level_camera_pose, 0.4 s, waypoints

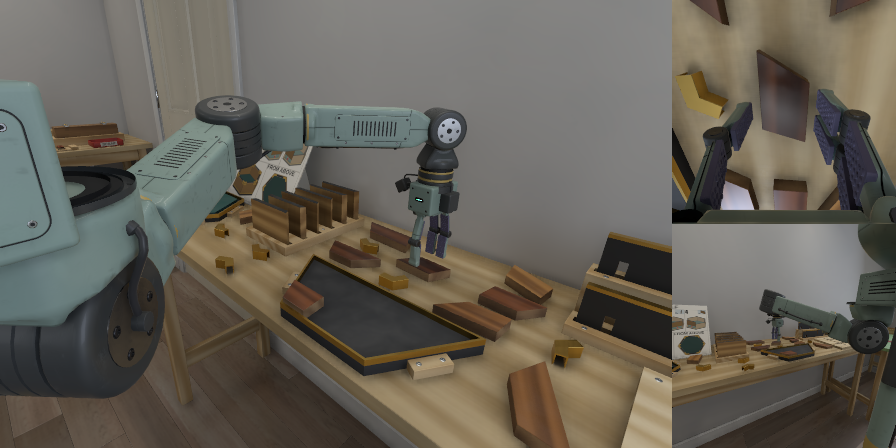R 188 328 661, 0 100 0, 75 0 66, 60. Camera 377, 1 38 93, 100 -2 0
R547582415500600500575500566060

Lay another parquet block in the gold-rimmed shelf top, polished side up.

R547586415500600500575500566044
